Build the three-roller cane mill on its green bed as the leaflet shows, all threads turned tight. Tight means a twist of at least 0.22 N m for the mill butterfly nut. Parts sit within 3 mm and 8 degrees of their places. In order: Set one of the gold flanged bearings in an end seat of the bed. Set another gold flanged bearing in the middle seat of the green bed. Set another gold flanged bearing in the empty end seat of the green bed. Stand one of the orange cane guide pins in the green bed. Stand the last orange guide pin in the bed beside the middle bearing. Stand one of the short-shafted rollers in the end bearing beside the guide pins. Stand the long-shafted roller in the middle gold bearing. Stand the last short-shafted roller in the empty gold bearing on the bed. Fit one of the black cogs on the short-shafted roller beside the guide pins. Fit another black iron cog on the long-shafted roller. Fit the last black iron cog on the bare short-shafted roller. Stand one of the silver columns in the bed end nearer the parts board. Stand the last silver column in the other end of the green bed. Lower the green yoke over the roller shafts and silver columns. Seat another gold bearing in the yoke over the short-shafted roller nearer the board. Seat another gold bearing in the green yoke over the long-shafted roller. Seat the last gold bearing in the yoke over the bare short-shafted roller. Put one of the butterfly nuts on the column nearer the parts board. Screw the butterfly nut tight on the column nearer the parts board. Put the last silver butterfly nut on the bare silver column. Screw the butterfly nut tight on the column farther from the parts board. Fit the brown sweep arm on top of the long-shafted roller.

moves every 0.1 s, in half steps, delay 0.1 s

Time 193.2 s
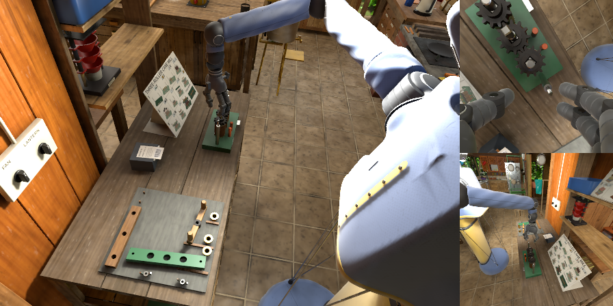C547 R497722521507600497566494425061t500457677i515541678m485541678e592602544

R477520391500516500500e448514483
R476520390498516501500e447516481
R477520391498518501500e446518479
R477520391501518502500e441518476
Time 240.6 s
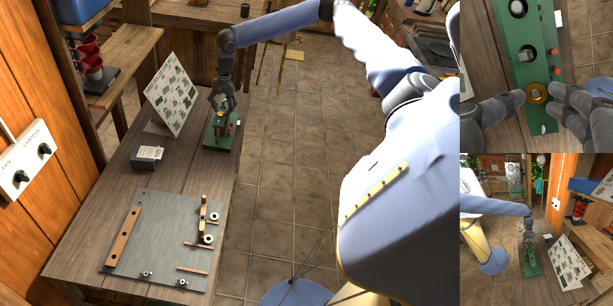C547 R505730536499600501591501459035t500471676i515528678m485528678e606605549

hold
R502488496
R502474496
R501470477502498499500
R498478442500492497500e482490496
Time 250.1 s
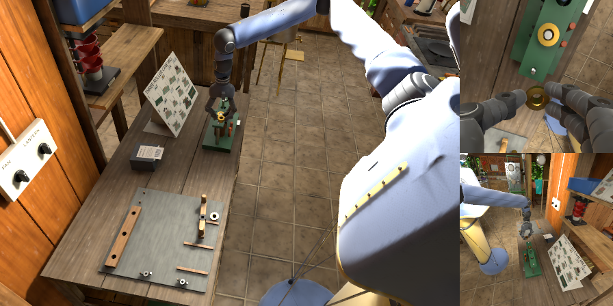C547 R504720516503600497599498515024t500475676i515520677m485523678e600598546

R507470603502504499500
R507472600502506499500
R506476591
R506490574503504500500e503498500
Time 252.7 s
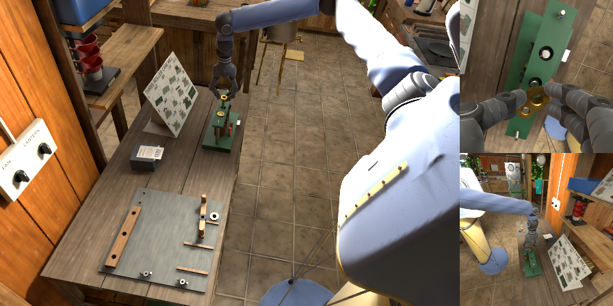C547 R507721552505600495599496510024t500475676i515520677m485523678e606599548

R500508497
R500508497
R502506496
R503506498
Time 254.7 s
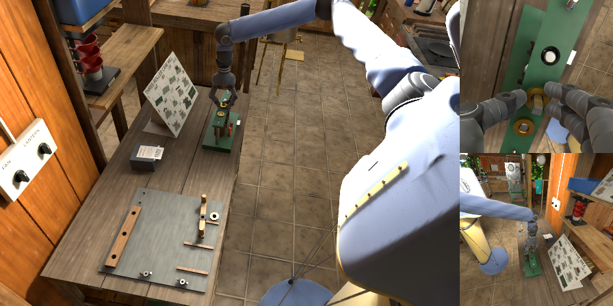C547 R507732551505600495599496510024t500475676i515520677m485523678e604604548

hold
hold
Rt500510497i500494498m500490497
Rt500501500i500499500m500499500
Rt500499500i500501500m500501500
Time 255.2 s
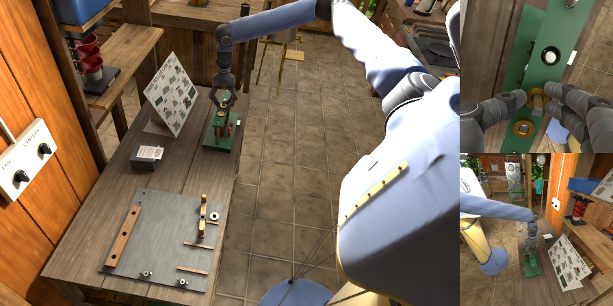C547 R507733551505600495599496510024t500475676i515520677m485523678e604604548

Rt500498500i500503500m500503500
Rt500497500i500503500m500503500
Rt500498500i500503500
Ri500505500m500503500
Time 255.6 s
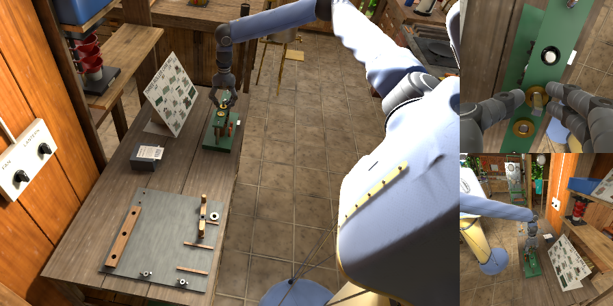C547 R507733551505600495599496510030t500472676i515523677m485526678e604604548

Ri500505500
R500488497t500499500
R500474497i500502501
R502456489500504500500e498480497
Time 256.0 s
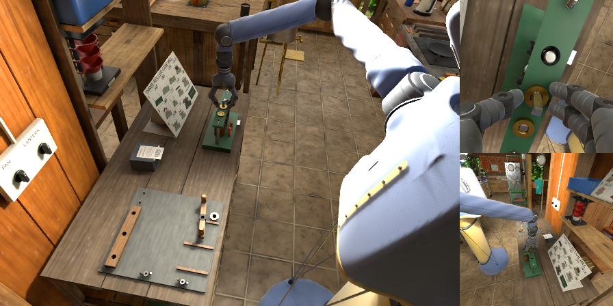C547 R507732551505600495599496510035t500471676i515528677m485529678e604604548

R503440473502508499500e503476498
R499440447502512499500e502484499
R497460416502514499500e493490497
R497486399502516499500t500498501i500502500m500501500e485498496
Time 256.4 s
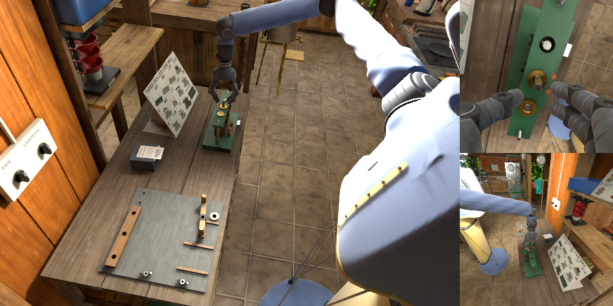C547 R506720544504600496600496503037t500470676i515529678m485529678e606599548

R495504393500516500500e477504495
R495514393500516500500t500498500e475510496
R497520392499516498500e469514495
R499526395499514498500e463516492
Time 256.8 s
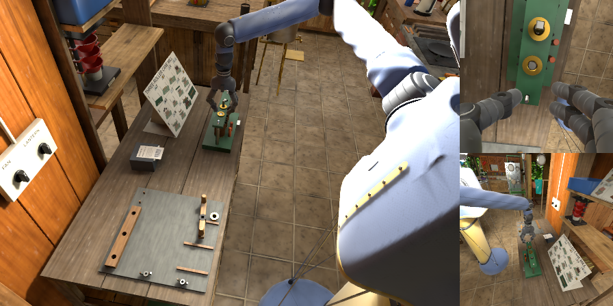C547 R505721524504600497600496492040t500468677i515530678m485530678e602599547

R496524395500514500500e459516490
R498524394500516500500e459516490
R499524395500516500500e454514486
R498526396500516500500
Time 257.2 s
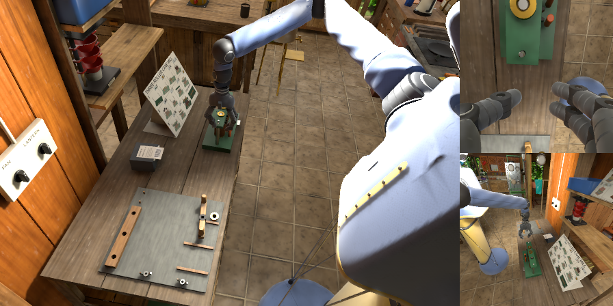C547 R504728501504600497598496481040t500468677i515531678m485530678e593602545

R496526395500516500500
R496524395500516500500
R499524395500514500500e438518475
R499526395500514500500e436518472
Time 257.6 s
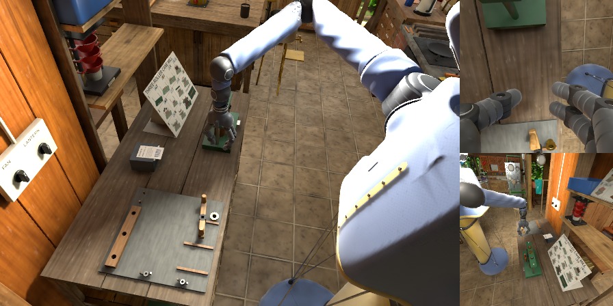C547 R503735476503600498594496467040t500468677i515531678m485530678e576606538

R498524396498516501500e439522470
R498526394498516501500e437528466
R498524396500516500500e429526459
R498524396500514500500
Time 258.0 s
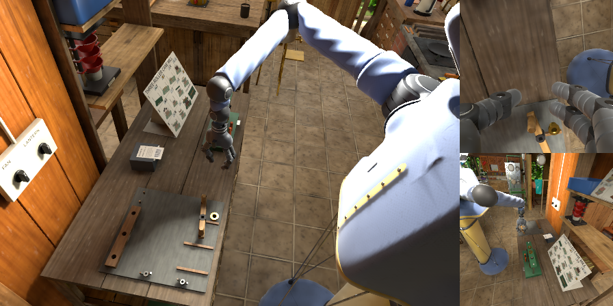C547 R503740457503600498591497458040t500468677i515531678m485530678e564609532

R498526396500514500500
R498528396501516502500
R496530397501516502500e428534443
R498538404500514500500e434536441
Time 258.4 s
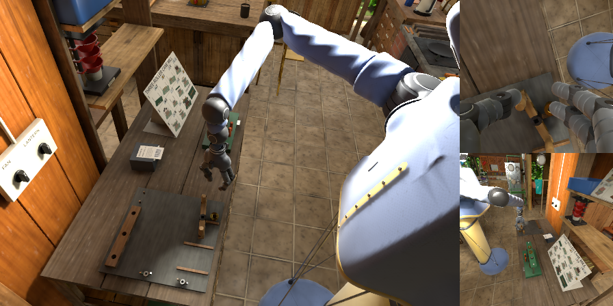C547 R501746434502600499585497448040t500468677i515531678m485530678e547616521

R498546411500514500500e441548441
R500550431501514502500e457546457
R502548457500510503500e478546472
R502544482498506501500e495542489
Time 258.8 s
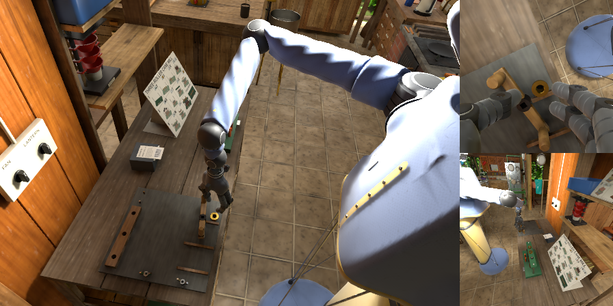C547 R501756416502600499579498438040t500468677i515531678m485530678e533624507

R501530494
R503520498
R500506497
hold
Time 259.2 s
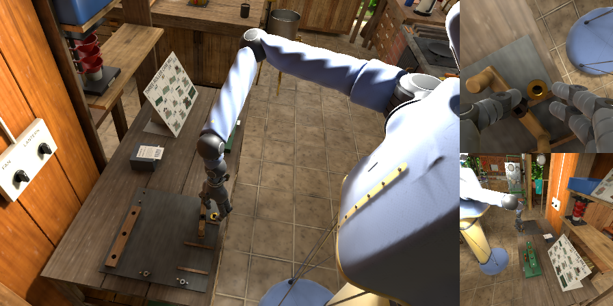C547 R501764414502600499577498436040t500468677i515531678m485530678e532630505

hold
hold
R503514498
R506532498
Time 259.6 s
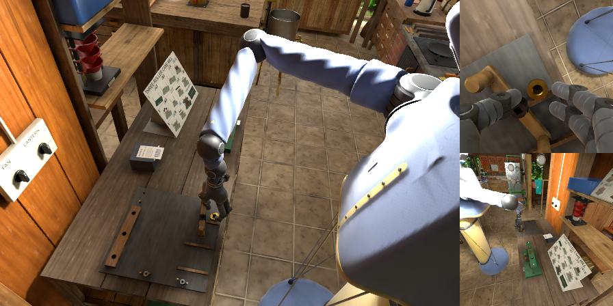C547 R500765414501600499577498437040t500468677i515531678m485530678e532631505

R505534497
R502524496
R503512498
R502502499
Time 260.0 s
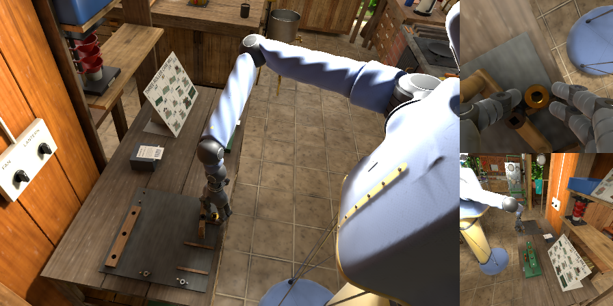C547 R501771414502600498577498437040t500468676i515531678m485530678e532636505

Rm500501500
Rt500504500i500495500m500495500
Rt500505500i500494500
Rt500505500i500494500m500494500
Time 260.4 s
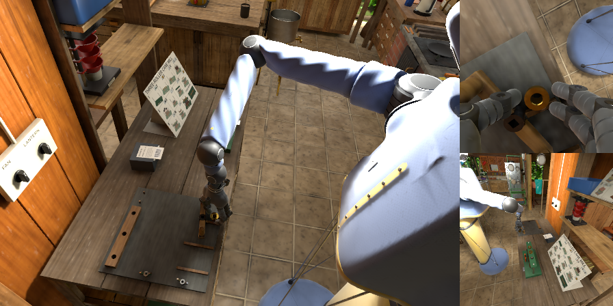C547 R501772414501600498577498437039t500468676i515530678m485529678e532636505

Rt500505500i500494500m500494500
Rt500505500i500494500m500494500
Rt500499500i500494500m500499500
Rt500504499i500497499m500496499
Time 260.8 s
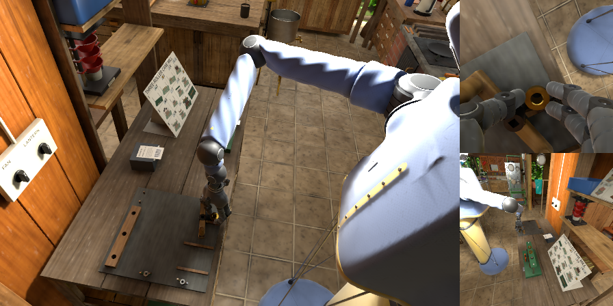C547 R501772414501600498577498437028t500473677i515523679m485524679e532636505

Rt500513496i500492497m500490497
Rt500521492i500487494m500484494
Rt500522491i500484494m500483494
Rt500522491i500484494m500482493
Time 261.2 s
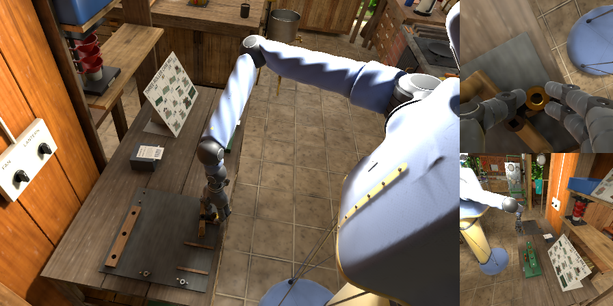C547 R501772414501600498577498437025t500475676i515521678m485523678e532636505

hold
Rt500521492
hold
hold
R500482497
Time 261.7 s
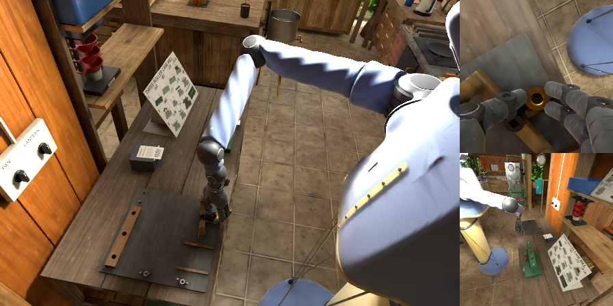C547 R501772414501600498577498437024t500475676i515521678m485523678e532636505

R502462499
R503438510e509454516
R504424527
R504420554
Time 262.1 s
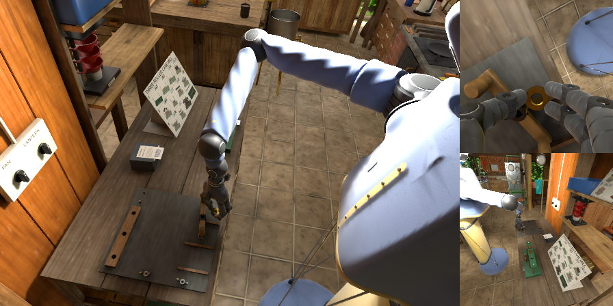C547 R501760417501600499577498436024t500475676i515521678m485523678e535627509

R507426576
R506438591e570450568
R505450597e576458566
R504458600e580466561
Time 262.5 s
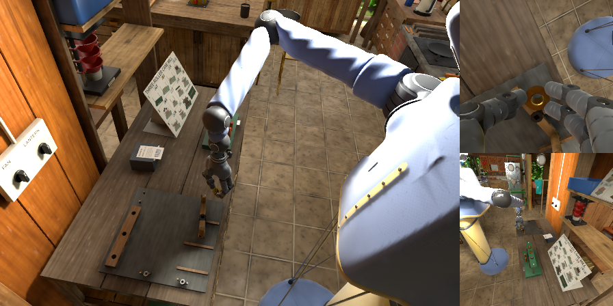C547 R502747436501600498577498436024t500475676i515521678m485523678e550616523

R506464601e584474560
R507466603e586478556
R505460604501500502500e583470549
R508466602
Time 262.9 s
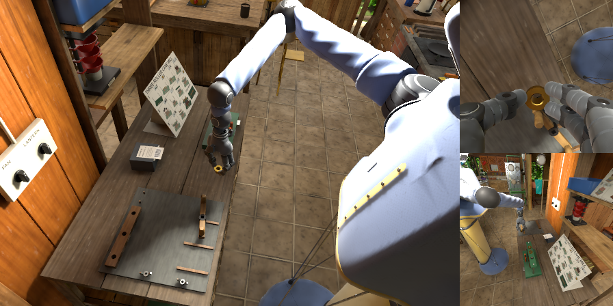C547 R503740456501600498577498437024t500475676i515521678m485523678e564612532

R507464603
R507468603
R504464603e571484528
R505464604e569484525
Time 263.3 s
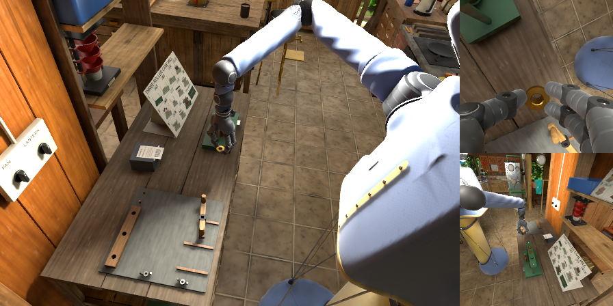C547 R505732482501600498577498437024t500475676i515521678m485523678e585606542

R507466603e568486523
R508466602
R507464603
R507464603
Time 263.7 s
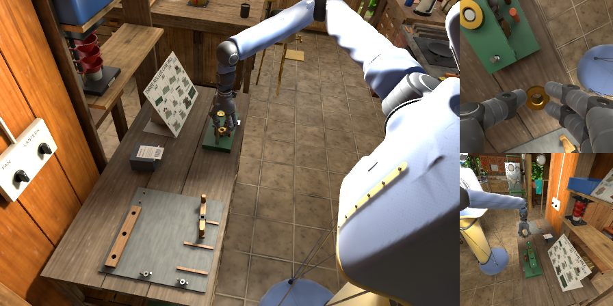C547 R506727503501600497577498437024t500475676i515521678m485523678e597604546

R505464604e548494513
R508466605e537490508
R507466603501500502500e533490506
R506464601
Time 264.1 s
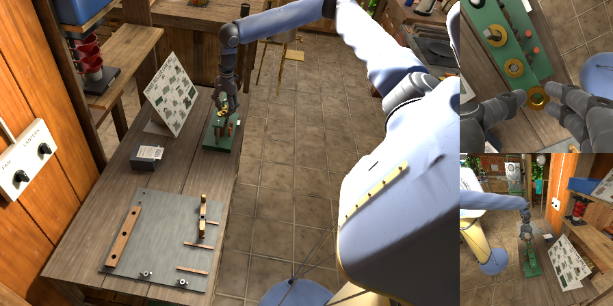C547 R508720526501600497577497436024t500475676i515521678m485523678e607602549

R507466603
R508472605
R506482606e503500500
R507502600e492500499
